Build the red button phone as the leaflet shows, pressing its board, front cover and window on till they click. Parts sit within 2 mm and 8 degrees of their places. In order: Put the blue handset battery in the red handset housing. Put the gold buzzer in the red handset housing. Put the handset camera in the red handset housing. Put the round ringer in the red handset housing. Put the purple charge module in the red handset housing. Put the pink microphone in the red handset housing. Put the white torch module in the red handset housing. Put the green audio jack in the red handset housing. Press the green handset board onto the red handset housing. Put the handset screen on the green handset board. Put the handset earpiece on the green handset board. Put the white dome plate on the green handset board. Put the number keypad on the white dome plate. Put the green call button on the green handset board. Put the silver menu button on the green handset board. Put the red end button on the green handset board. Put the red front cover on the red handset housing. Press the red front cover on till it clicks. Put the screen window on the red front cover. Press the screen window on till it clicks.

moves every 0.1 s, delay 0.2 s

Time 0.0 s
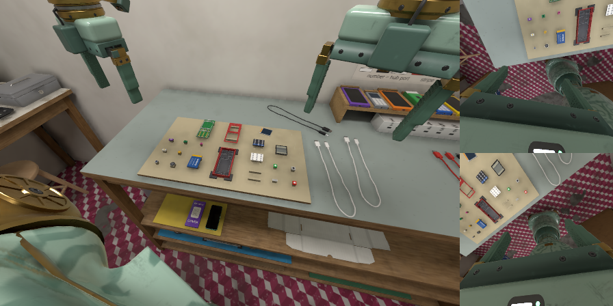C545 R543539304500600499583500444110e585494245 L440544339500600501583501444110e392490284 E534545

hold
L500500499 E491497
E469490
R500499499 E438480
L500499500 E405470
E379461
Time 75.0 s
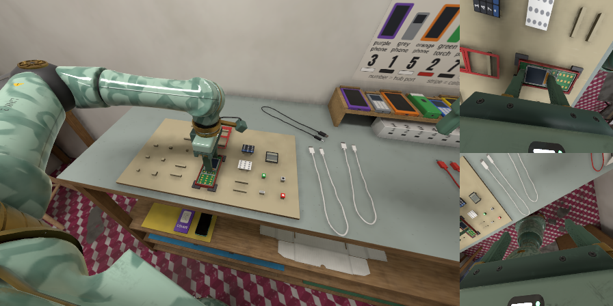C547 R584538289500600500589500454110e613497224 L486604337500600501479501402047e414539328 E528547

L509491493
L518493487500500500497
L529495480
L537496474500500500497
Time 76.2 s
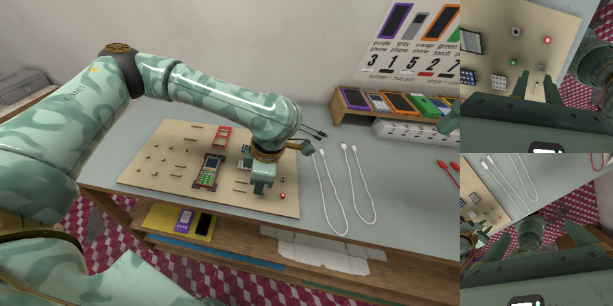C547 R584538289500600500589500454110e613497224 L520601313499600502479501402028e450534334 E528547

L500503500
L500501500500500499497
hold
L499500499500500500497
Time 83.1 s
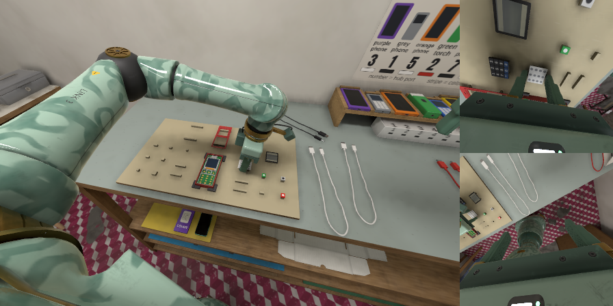C547 R584538289500600500589500454110e613497224 L511605336483598505478502402037e449536334 E528547

hold
hold
hold
L499494499
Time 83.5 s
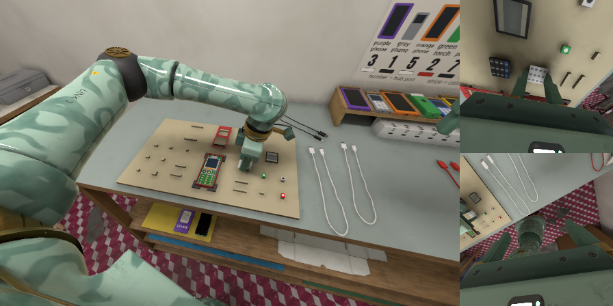C547 R584538289500600500589500454110e613497224 L510605336483598505478502402033e449536334 E528547

L498489498
L490488495
L479489490500499500500
L468493485
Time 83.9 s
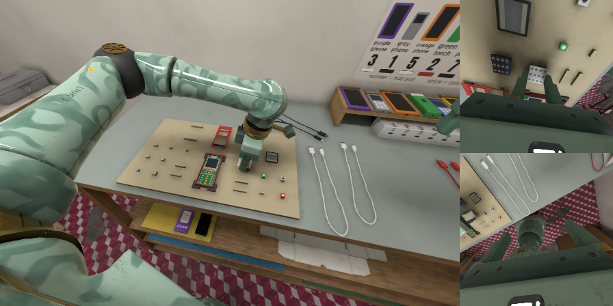C547 R584538289500600499589500454110e613497224 L510602336483598505478502402033e448534334 E528547

L461496481500499500500
L457498479
L458500480500499500500
L466503484
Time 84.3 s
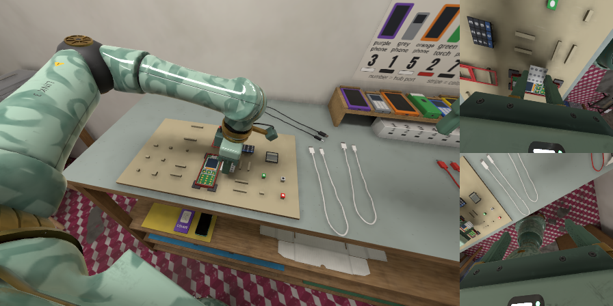C547 R584538289500600500589500454110e613497224 L495599329484598506479502402033e436531333 E528547

L476506488499499501500
L487508494
L496507498
L499504499
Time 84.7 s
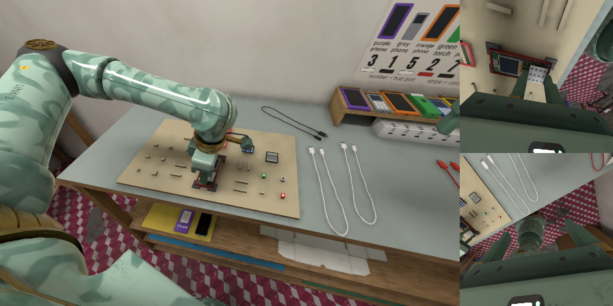C547 R584538289500600500589500454110e613497224 L482601323484599505481502402033e421532330 E528547

hold
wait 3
L501500500
hold
hold
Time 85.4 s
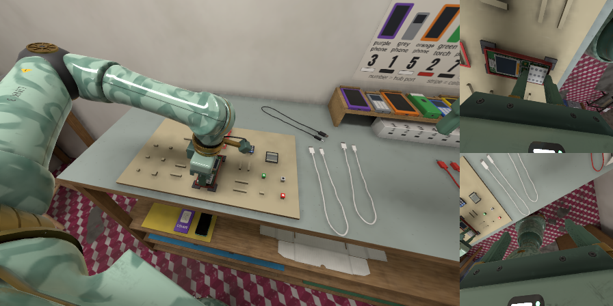C547 R584538289500600500589500454110e613497224 L482603323483598505481502402033e421533330 E528547

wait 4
L500500499500499500504
hold
L500499500
L500499500
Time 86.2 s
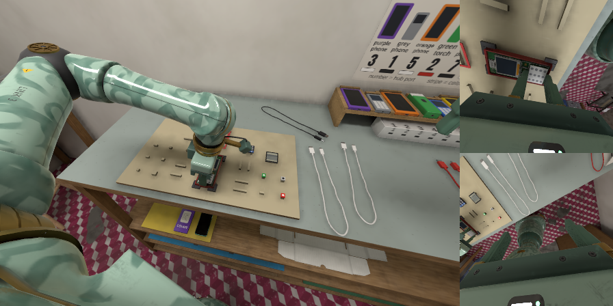C547 R584538289500600500589500454110e613497224 L482603323483598505481502402037e421533330 E528547

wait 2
L500497499
L501494501500500500503
L508493508500501498500
L518494516499501497500
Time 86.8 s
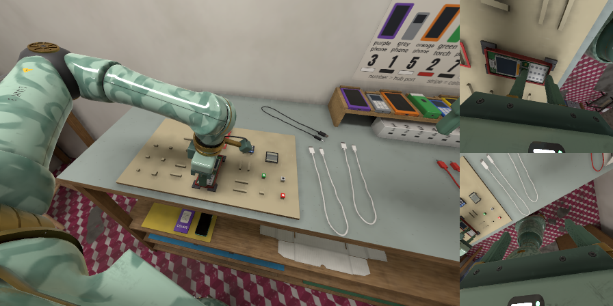C547 R584538289500600500589500454110e613497224 L482602323483598505482502402037e421533330 E528547

L527495524499501496500
L533496530499500495500
L536497533499500495500
L537499534500501494500
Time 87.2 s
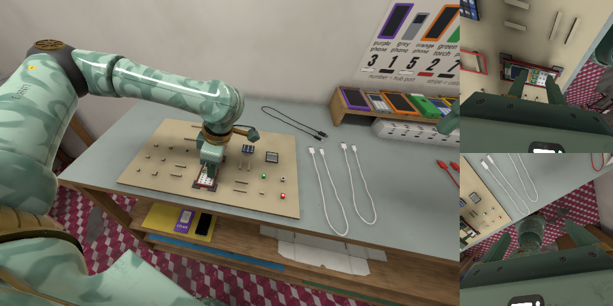C547 R584538289500600500589500454110e613497224 L489600329487599504480501402040e425533331 E528547

L537500534500501494500
L535500533500501494500
L529504526500501495500
L520508518500500496500
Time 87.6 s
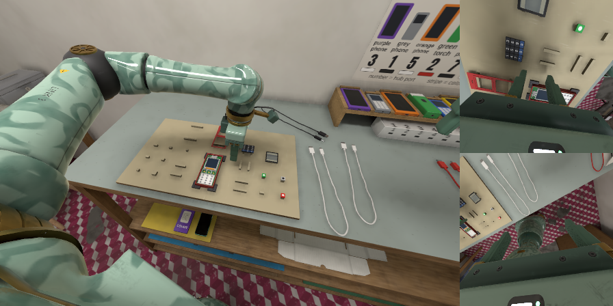C547 R584538289500600500589500454110e613497224 L505599344494600502480500402040e437535333 E528547

L510507510
L503505504
hold
L500501499
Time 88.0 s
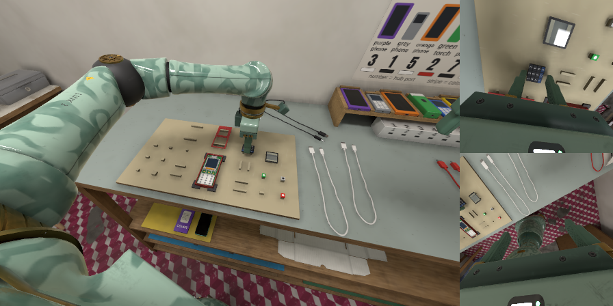C547 R584538289500600500589500454110e613497224 L515602353499600501479500402040e445539334 E528547

hold
L499500500
hold
hold
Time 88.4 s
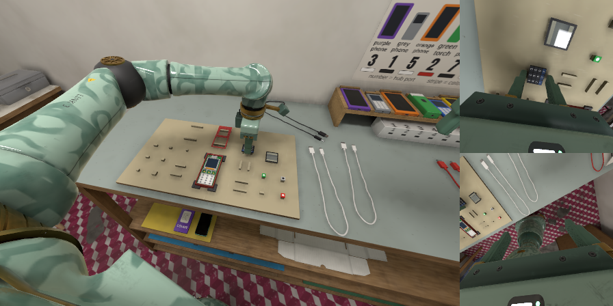C547 R584538289500600500589500454110e613497224 L515603353500600501479501402040e445540334 E528547

hold
L500502499
L500504499500501500497
L500503499
L500501499500500500497
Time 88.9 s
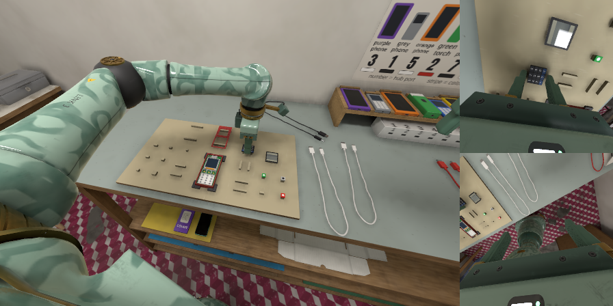C547 R584538289500600500589500454110e613497224 L515603353500600501479501402040e445540334 E528547

hold
L499499500500500500497
hold
hold
